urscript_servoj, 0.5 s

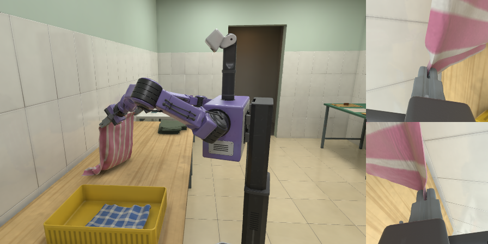R joints 85 42 107 104 -110 -91 -2, 654 -148 316, 81 0 -59, 59 0 81, 2. L joints 132 39 51 105 -101 -58 5, 653 171 317, 80 0 -59, -59 0 -80, 2. Torso joints 736. Base. Camera -131 1124 616, 33 -91 -24, -94 -34 -1
servoj([1.4802, 0.7324, 1.8687, 1.8111, -1.9190, -1.5907, -0.0360]) # right
rq_move(249) # right
servoj([2.3021, 0.6729, 0.8954, 1.8323, -1.7546, -1.0170, 0.0871]) # left
rq_move(249) # left
set_torso([0.736])
set_base([0.000, 0.000, 0.0000])

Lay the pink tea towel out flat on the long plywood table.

servoj([1.4567, 0.7699, 1.8621, 1.8941, -1.8948, -1.6351, 0.0172]) # right
rq_move(241) # right
servoj([2.3156, 0.7020, 0.8738, 1.9188, -1.7771, -1.0414, 0.1485]) # left
rq_move(255) # left
set_torso([0.738])
